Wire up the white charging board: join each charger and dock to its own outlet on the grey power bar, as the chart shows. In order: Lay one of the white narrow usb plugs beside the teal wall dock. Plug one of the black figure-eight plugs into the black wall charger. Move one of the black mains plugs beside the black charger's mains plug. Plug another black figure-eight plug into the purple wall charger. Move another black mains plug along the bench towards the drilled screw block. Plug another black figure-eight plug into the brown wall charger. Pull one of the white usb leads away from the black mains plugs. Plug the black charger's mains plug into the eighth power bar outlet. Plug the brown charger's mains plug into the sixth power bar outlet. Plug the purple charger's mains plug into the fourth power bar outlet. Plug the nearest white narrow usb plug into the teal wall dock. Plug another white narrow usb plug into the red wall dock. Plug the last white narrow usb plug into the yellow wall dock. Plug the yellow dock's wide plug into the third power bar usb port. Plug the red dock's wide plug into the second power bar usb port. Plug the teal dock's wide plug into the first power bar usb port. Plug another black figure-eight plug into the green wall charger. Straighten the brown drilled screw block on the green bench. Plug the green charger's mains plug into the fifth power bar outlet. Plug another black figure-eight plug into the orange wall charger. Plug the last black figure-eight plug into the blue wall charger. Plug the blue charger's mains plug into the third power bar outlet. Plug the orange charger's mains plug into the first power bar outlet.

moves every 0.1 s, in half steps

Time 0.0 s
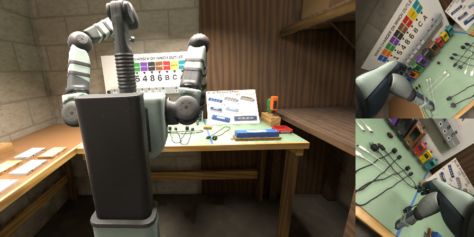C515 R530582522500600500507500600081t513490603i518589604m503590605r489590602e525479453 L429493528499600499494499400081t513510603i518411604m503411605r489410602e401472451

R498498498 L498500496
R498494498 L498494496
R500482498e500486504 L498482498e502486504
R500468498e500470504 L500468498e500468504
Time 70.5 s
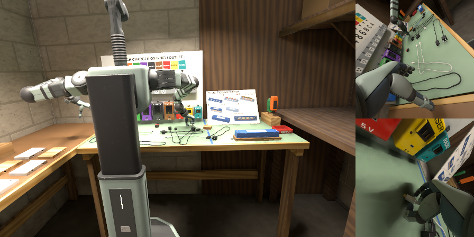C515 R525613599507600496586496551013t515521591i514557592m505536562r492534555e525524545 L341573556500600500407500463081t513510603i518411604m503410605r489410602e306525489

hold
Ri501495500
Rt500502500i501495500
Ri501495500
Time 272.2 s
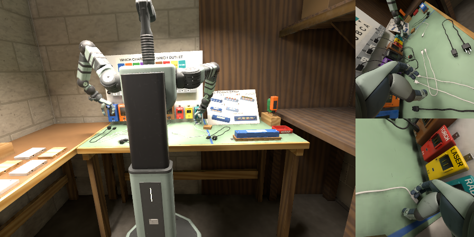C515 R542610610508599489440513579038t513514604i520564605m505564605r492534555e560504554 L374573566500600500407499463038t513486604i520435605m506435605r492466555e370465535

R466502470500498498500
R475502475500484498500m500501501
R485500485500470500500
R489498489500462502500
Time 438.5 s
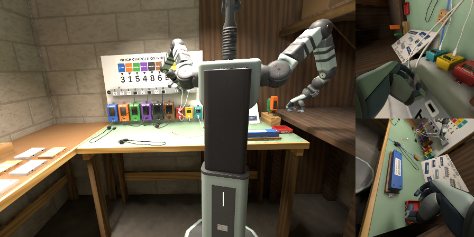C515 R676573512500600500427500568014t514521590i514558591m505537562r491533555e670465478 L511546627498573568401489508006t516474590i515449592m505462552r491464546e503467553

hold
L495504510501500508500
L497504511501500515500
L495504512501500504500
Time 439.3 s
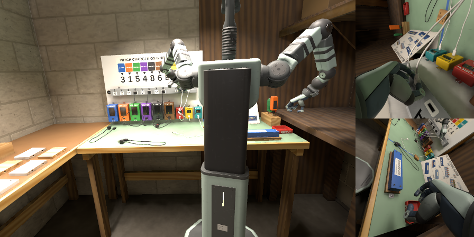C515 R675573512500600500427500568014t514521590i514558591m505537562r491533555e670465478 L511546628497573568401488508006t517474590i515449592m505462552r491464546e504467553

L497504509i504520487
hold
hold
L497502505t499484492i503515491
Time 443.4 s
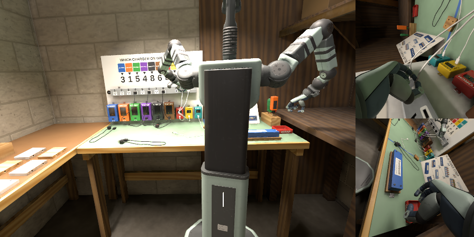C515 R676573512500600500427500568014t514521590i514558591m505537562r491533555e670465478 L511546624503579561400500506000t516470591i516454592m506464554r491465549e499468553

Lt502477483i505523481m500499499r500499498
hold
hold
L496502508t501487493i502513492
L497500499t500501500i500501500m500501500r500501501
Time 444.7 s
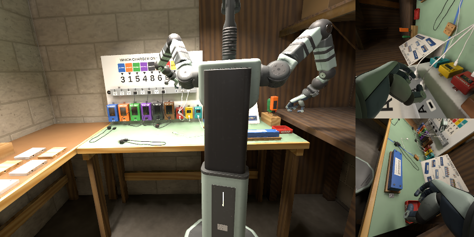C515 R676573512500600500427500568014t514521590i514558591m505537562r491533555e670465478 L505538616503578562400499505014t515479591i515443592m505464558r491466552e498460545

L464490486t499503500m500500504r500500504
Lt499501499m500500504
L497500499
hold
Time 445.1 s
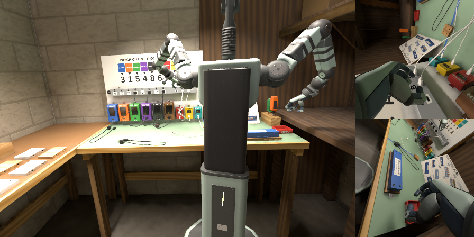C515 R675573513500600500427500568014t514521590i514558591m505537562r491533555e670465478 L502538615503579562400500505017t514481590i514440592m505464562r491466555e496460544

B499499499
B492494494
B481485485
L503494491500500500500 B470477476
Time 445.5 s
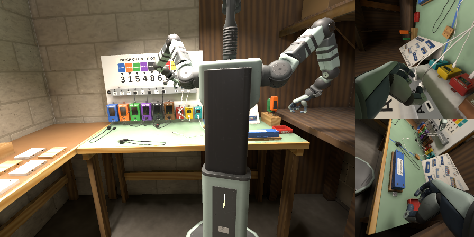C515 R678573505501600499429501570014t514521590i514558591m505537562r491533555e671465472 L507539613505579561400500508017t514481590i514440592m505464562r491466555e498460541

B465474473
B469477476
B481485485
hold
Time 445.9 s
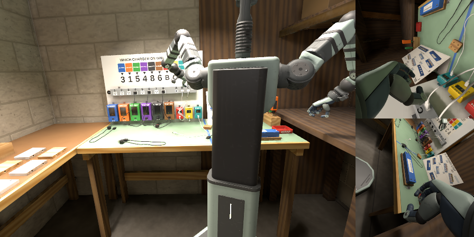C515 R687573480499600501433499575014t514521590i514558591m505537562r491533555e677465450 L523535597508578562401499514017t514481590i514440592m505464562r491466555e509460531

hold
hold
hold
hold
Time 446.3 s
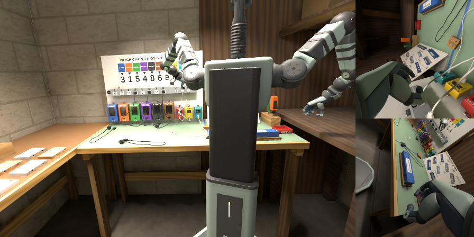C515 R684573486500600499433501574014t514521590i514558591m505537562r491533555e676465451 L520539603508579560401500514017t514481590i514440592m505464562r491466555e508460531

hold
hold
hold
hold
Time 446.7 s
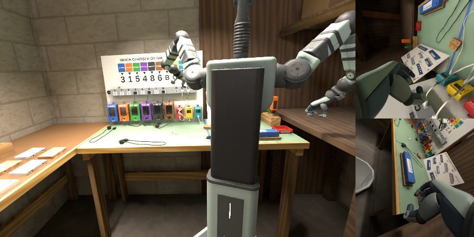C515 R685573483500600500433500574014t514521590i514558591m505537562r491533555e677465450 L521537600508579561401499514017t514481590i514440592m505464562r491466555e509460531

hold
L473496468497492499500
L450490432496482500500
L435492412493476499500
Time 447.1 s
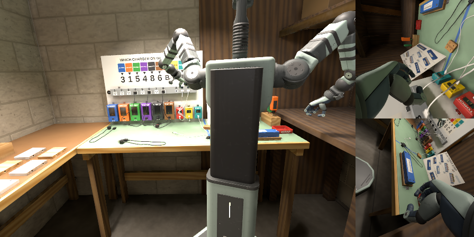C515 R685573484500600500433500574014t514521590i514558591m505537562r491533555e676465450 L514537593503580560400500505017t514481590i514440592m505464562r491466555e508457527

L429502413491474499500
L426516416488470498500
L423526422488466498500
L428540428488464497500
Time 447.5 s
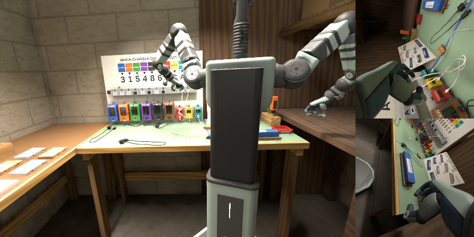C515 R685573484500600500433500574014t514521590i514558591m505537562r491533555e677465450 L498541576492584553401501483017t514481590i514440592m505464562r491466555e505452520

L432550431486464497500
L437560438487462495500e470518511
L442568444487462495500e474534535
L449580450487462495500e468544542
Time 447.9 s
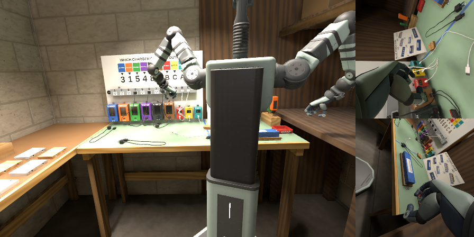C515 R685573484500600500433500574014t514521590i514558591m505537562r491533555e677465450 L486554563482589541410502457017t514481590i514440592m505464562r491466555e499456522

L460586456487462495500
L472594460489462494500
L483600464491464493500
L497608473491466493500
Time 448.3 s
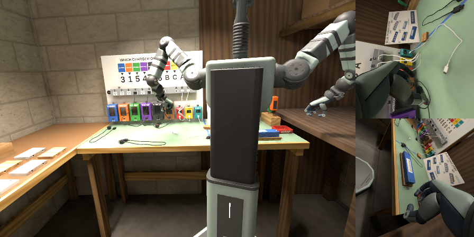C515 R685573484500600500433500574014t514521590i514558591m505537562r491533555e676465450 L480574555477593528425501434017t514481590i514440592m505464562r491466555e488467528

L511610480491470495500
L526608489494474496500
L535602496496480495500
L538586503497486497500
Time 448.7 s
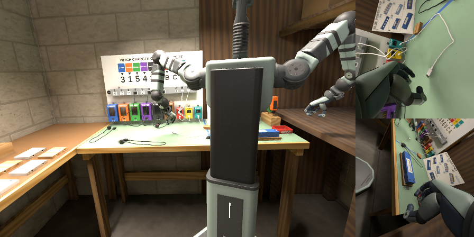C515 R685573484500600500433500574014t514521590i514558591m505537562r491533555e676465450 L486597553476595520437500422017t514481590i514440592m505464562r491466555e476484531

L535564507
L523534503500498500500
L509512501
hold
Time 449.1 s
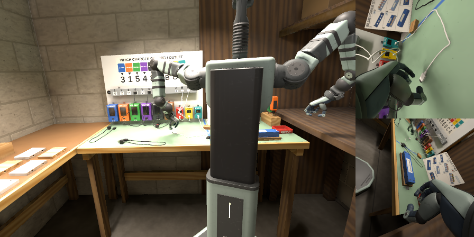C515 R685573484500600500433500574014t514521590i514558591m505537562r491533555e676465450 L490604554476595519438500421017t514481590i514440592m505464562r491466555e472493531

hold
hold
hold
L501498497
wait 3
L505510507509500511500
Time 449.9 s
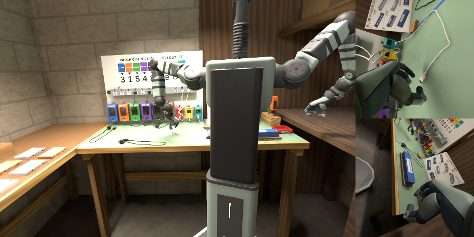C515 R685573484500600500433500574014t514521590i514558591m505537562r491533555e676465450 L490603554476595519438500421017t514481590i514440592m505464562r491466555e472492531

L507522517520500522500
L509528520525502528500
L507526521523502529500
L506526519522500527500
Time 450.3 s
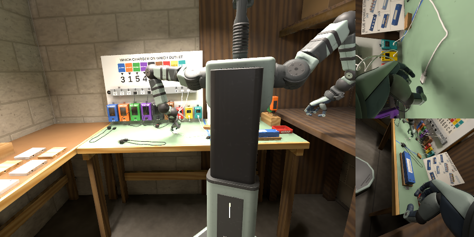C515 R685573484500600500433500574014t514521590i514558591m505537562r491533555e676465450 L491608559460585533437500422017t514481590i514440592m505464562r491466555e463506525

L504524520522500527500
L501518517515500520500
L499512513e488550455
L503510512e498514490
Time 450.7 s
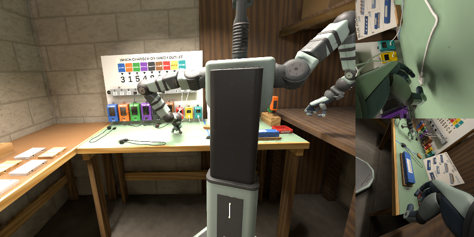C515 R685573484500600500433500574014t514521590i514558591m505537562r491533555e676465450 L491612563449576541437500422017t514481590i514440592m505464562r491466555e455525508

L502508510e502508499
L502512504e499512492
L500516500
L498518496
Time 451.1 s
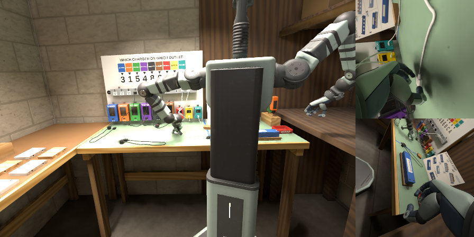C515 R685573484500600500433500574014t514521590i514558591m505537562r491533555e677465450 L492615565449576541437500422017t514481590i514440592m505464562r491466555e455528506

L498514496
L499508498
hold
hold
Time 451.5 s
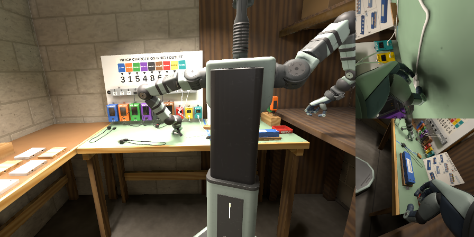C515 R685573484500600500433500574014t514521590i514558591m505537562r491533555e677465450 L492616565449575542437500422016t513481590i514440591m505464562r491466555e455531505

Lt501500501
Lt501499501i500501501
L498502496t501496501i500504501
L498500496t501495500
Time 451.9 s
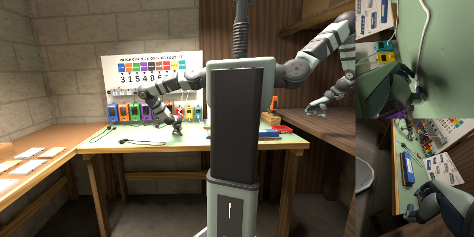C515 R685573484500600500433500574014t514521590i514558591m505537562r491533555e677465450 L492616565449575542437500422014t513480591i514442592m505464562r491466555e455531505

Li500505500
L498500496t501497500i501506500
L498496496
L498490496t501498500i501505500
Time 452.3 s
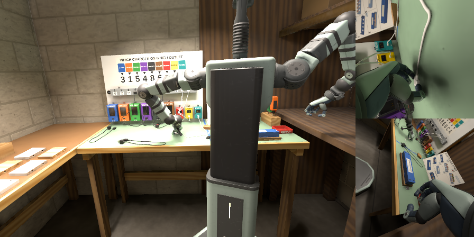C515 R685573484500600500433500574014t514521590i514558591m505537562r491533555e677465450 L492616565449576541437500422008t514476591i515448592m506464562r491466555e455530505

L497484499t500498500i500506500
L499480498t500501499i500502499
Lt500499499i501503498m500500498r500500499
L499494498t500497498i501503497m500500497r500500497
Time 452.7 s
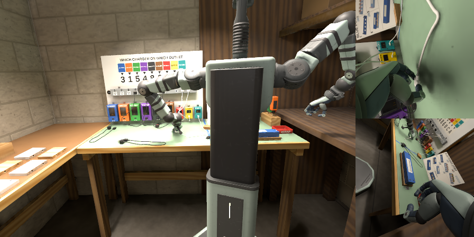C515 R685573484500600500433500574014t514521590i514558591m505537562r491533555e677465450 L492613565449576541437500422007t514477590i515450592m506464562r491466555e455526508

L499498498t501495498i501504498
Lt500496499m500500497
Lm500500497r500500498
L497498497t500495498i501506497r500500498
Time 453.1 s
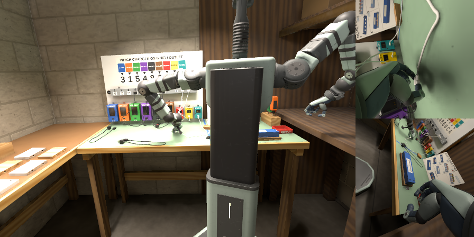C515 R685573484500600500433500574014t514521590i514558591m505537562r491533555e677465450 L492613564449576541437500422006t515475590i515449592m506464558r491466552e455526508

L482488493500502500500t501488494i502513493m500500498
L462474488t502480489i504520487m500499498r500499498
L447450483500506500500t503477486i504522483m500500498
L442430481500508500500i503523483m500500498r500499498
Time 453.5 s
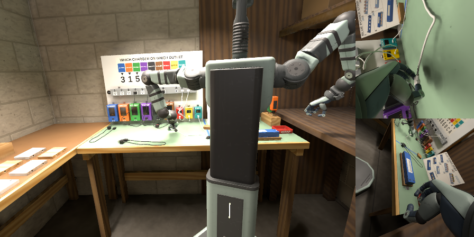C515 R685573484500600500433500574014t514521590i514558591m505537562r491533555e677465450 L484606562451576543435500424006t514475590i516450592m506463555r491465549e460512520

L450410484500512500500t503477487i504522484m500500498r500499498e571390574
L460396487502514499500t503479488i504521485e557392537
L472388490502514499500t503480489i504520486e545386503
L484386494500516500500t503482490i504518488m500499499r500499499e545382483
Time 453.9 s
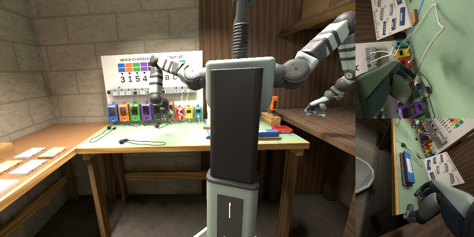C515 R685573484500600500433500574014t514521590i514558591m505537562r491533555e677465450 L476585560455576547428500431006t514475591i515450593m506463554r491464547e472489530

L495388498500518500500t502484491i503516489e553384476
L503388503500520500500t502485492i503515490e569394479
L509390511497524499500t501486493i503514491
L516392522497530499500t501487493
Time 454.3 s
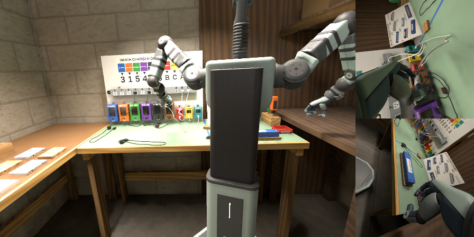C515 R685573484500600500433500574014t514521590i514558591m505537562r491533555e677465450 L478562562464577553417500444006t515475591i515450593m506462553r491463547e486466525

L520406533497534499500
L523422538499536498500
L524440546500540500500
L526454552498540501500e505486485
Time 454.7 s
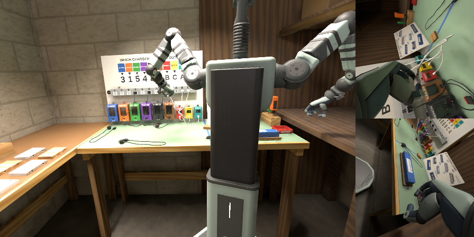C515 R685573484500600500433500574014t514521590i514558591m505537562r491533555e676465450 L483548570477577559407500464006t515475591i515450593m506462553r491463547e497457523

L530464561497538499500e493496490
L531470569499538498500
L532484582500536500500
L533494594500532500500
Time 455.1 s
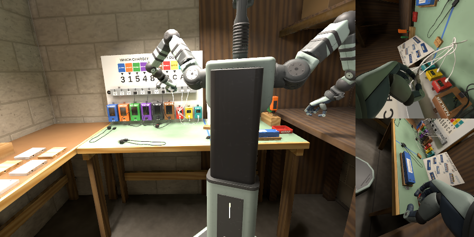C515 R685573484500600500433500574014t514521590i514558591m505537562r491533555e676465450 L491542587496578562400500494006t515475591i515450593m506462553r491463547e496459524

L530510602498522501500
L527520604500514500500
L521520600500508500500
L514514596502506499500
